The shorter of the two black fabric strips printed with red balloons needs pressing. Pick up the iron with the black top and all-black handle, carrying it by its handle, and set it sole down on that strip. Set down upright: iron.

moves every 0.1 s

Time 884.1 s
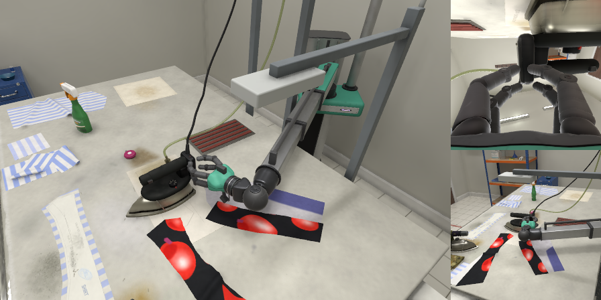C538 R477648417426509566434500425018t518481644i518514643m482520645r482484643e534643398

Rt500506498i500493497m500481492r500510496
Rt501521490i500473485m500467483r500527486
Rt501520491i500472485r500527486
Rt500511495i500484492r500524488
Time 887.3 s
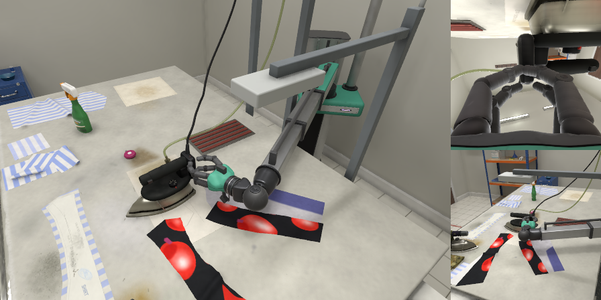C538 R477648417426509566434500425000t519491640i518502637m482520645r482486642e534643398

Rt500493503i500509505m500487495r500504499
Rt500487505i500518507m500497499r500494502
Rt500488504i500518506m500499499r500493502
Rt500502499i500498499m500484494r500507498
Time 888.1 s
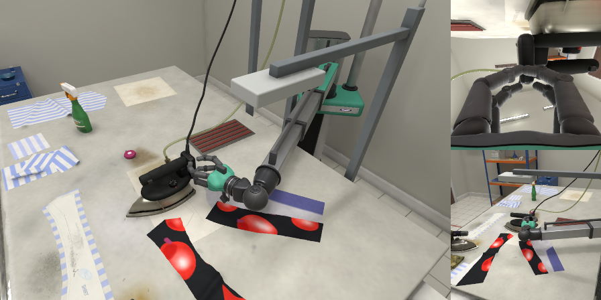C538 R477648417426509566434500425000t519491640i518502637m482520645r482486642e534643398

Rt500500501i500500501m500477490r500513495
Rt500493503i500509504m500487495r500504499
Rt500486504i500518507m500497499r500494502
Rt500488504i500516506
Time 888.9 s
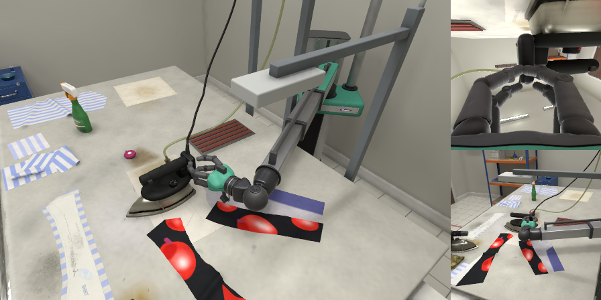C538 R477648417426509566434500425000t519491640i518502637m482520645r482486642e534643398

Rt500504498i500494497m500471486r500520491
Rt500498501i500503502m500480492r500511496
Rt500491503i500511505m500490496r500501500
Rt500487504i500517506m500496498r500495501
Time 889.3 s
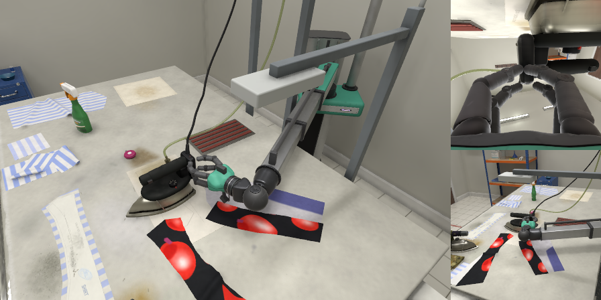C538 R477648417426509566434500425005t519487642i518508641m482520645r482486643e534643398

R501499500t500488504i500517506m500499499r500493502
R502499499t500488503i500517504m500505500r500488503
R502499497500498500500t500489502i500515503m500510501r500487503
R502499496500496500500i500511502m500511502r500489503
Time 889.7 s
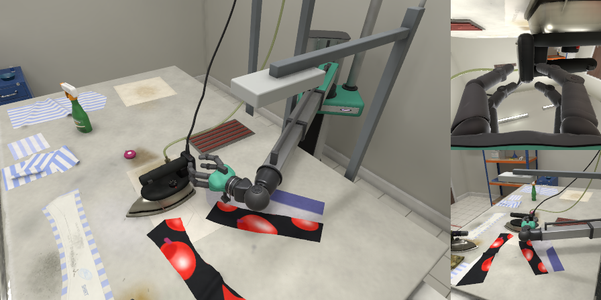C538 R477648416424508565435500424040t519471646i518527646m482526646r482474646e535643398

R501499497500495500500t500495501r500493501
R500500497500494500500
R500500498500493500500t500500501m500501500r500499500
R500500499500493500500t500501500
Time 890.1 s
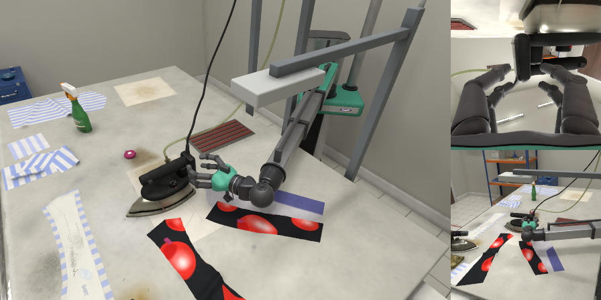C538 R477648415419508558442500418047t519468647i518531647m482531647r482469646e538643401

R500500500500493500500
R500500500500493500500
R500500501500494500500
R500500501500495500500
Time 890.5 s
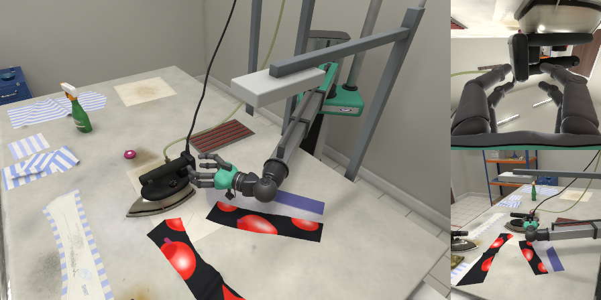C538 R477648414414508550450500413046t519469647i518531647m482531647r482469647e541643406

R499500502500497500500
R498500504
R496500505
R495500506
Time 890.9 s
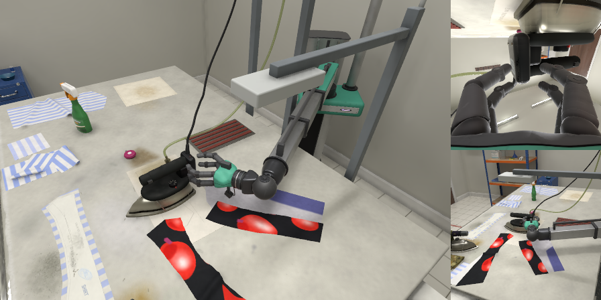C538 R476648416413508548452500412046t519469647i518531647m482531647r482469647e541643409

R494500507
R494500507
R495500506
R496500505
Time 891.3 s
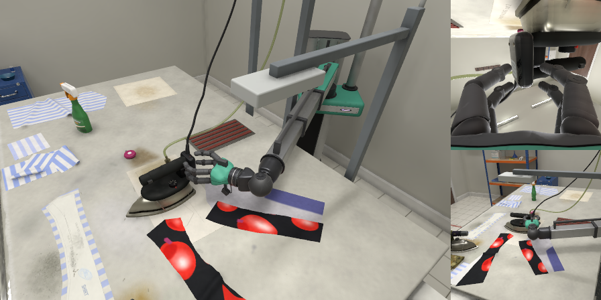C538 R474648419413508548452500412046t519469647i518531647m482531647r482469647e539643411

R497500504
R498500503
hold
hold
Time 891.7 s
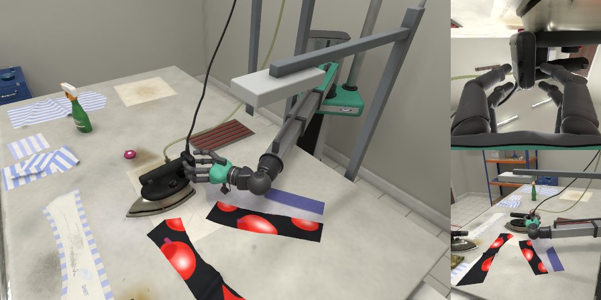C538 R473648420413508548452500412046t519469647i518531647m482531647r482469647e538643413

hold
Rt500505500i500495500m500495500r500505500
R499500501
Rt500505500i500495500m500495500r500505500
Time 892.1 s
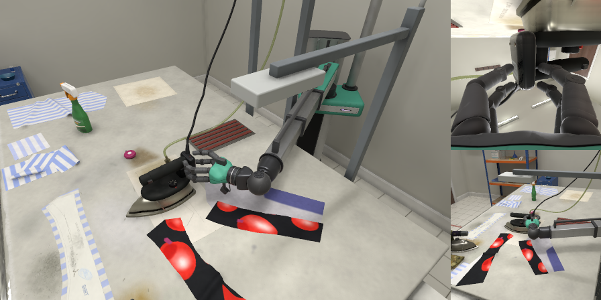C538 R473648420413508548452500412040t519473647i518528647m482528647r482472647e538643413

Rt500505500i500495500m500495500r500505500
Rt500505500i500494500m500495500r500505500
R501500500t500505500m500495500r500505500
R506500499t499500500i500494500m500495500r500501500
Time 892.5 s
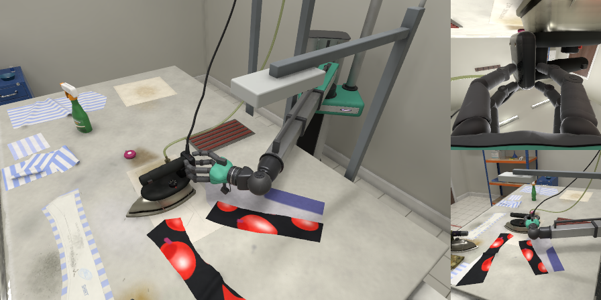C538 R473648420413508548452500412032t519478647i518526647m482524647r482476647e538643413

R514500497t500499500i500494500m500499500r500499500
R528499494t500506498i500490497m500490497r500509497
R539499493t500518493i500473489m500472488r500524490
R541500492t500521491i500472487m500469486r500530487
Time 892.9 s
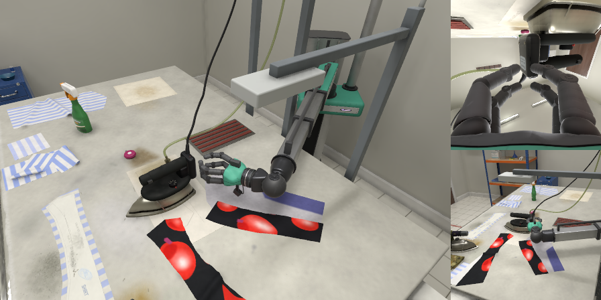C538 R486648417413508548452500412006t518488643i518510642m482509642r482490642e548643411

R539500491t500518493i500477489m500475489r500524489
R531500493t500495505i500507506m500507506r500493506
R520500495i500508507r500493506
R509500497t500496504i500506506m500505505r500495505
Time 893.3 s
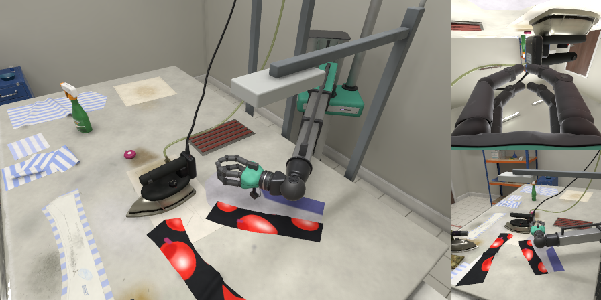C538 R497648415413508548452500412003t518490645i518508644m482509644r482490644e560643409

Rt500501501i500500502m500500502r500500502
R500500500t500504501i500497501m500497501r500503501
Rt500504500i500495500m500496500r500504500
Rt500504500i500495500m500495500r500505500
